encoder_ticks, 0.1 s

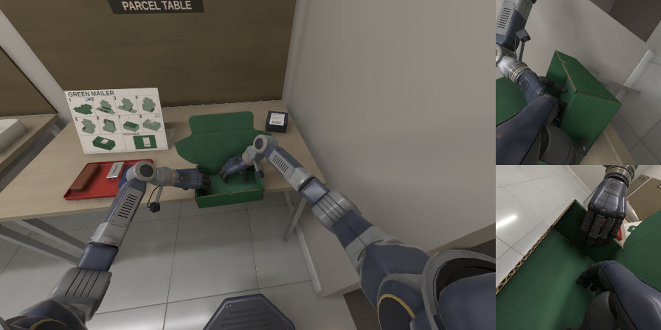R joints 10 54 -50 49 70 -69 -69, 591 -9 837, 12 1 -99, 6 100 1, 70, tips 13 5 124, 20 89 125, 4 91 125, -12 92 122, -27 93 107. L joints 43 41 -57 75 73 -70 -93, 559 142 853, 43 -9 -90, 7 100 -7, 18, tips 16 -37 122, 21 -71 125, 4 -68 124, -12 -66 122, -27 -67 109. Torso joints 588. Base. Head -6 47. Camera 109 -9 1449, 68 -8 -73, -11 -99 0
2157,2666,1483,2604,2845,1268,1260,70,13,5,124,20,89,125,4,91,125,-12,92,122,-27,93,107,2533,2512,1399,2906,2874,1248,987,18,16,-37,122,21,-71,125,4,-68,124,-12,-66,122,-27,-67,109,588,0,0,2048,1975,2583

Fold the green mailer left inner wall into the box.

2152,2661,1483,2586,2847,1274,1246,73,15,3,124,21,91,125,4,91,125,-12,93,122,-28,93,108,2544,2509,1399,2886,2904,1258,957,0,20,-69,105,20,-44,116,5,-55,120,-12,-59,120,-27,-67,109,587,0,0,2048,1975,2583
